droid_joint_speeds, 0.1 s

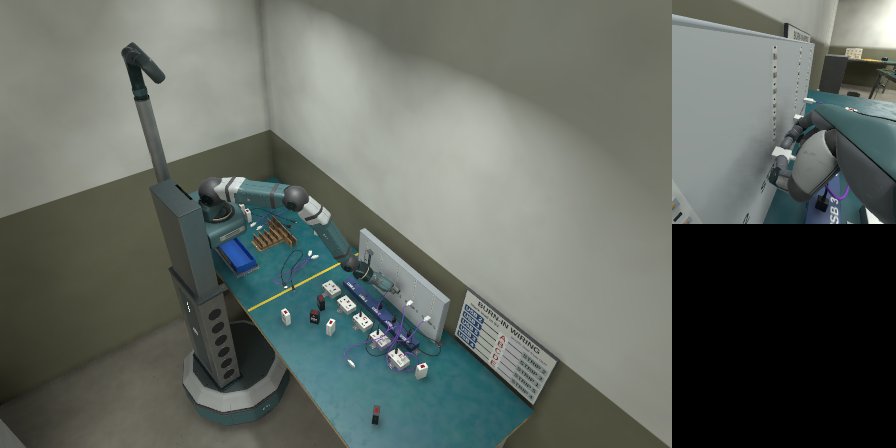R joints 56 78 70 -25 50, 508 -597 115, 63 -11 -77, -6 -99 10, 3, tips 17 34 106, 19 60 110, 6 45 63. Torso joints 819. Base. Camera -581 -1441 1617, 51 57 -65, 75 -66 1

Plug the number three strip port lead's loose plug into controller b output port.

[0.01, -0.01, 0.01, -0.01, 0.00, 0.93, 0.006, -0.026, 0.011, -0.001, 0.029, 0.000, 0.000, 0.000, 0.000, 0.000, 0.000, 0.000, 0.00]
